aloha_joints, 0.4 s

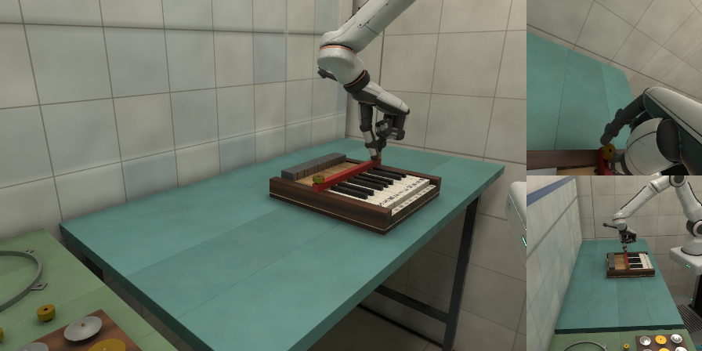R joints 16 25 105 -61 91 113, 469 -259 94, -2 -4 -100, -76 -64 4, 0, tips 6 51 177, 37 78 178, 10 63 98, -14 59 89, -30 58 80. Torso joints 486. Base. Camera 346 758 350, 39 -86 -31, -91 -41 -1
[0.284, 0.430, 1.839, -1.056, 1.589, 1.968, 0.00, 0.006, 0.051, 0.177, 0.037, 0.078, 0.178, 0.010, 0.063, 0.098, -0.014, 0.059, 0.089, -0.030, 0.058, 0.080, 0.486, 0.000, 0.000, 0.000]

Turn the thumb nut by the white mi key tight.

[0.284, 0.430, 1.839, -1.057, 1.589, 1.968, 0.00, 0.023, 0.061, 0.173, 0.028, 0.068, 0.172, 0.009, 0.063, 0.098, -0.014, 0.059, 0.089, -0.030, 0.058, 0.080, 0.486, 0.000, 0.000, 0.000]
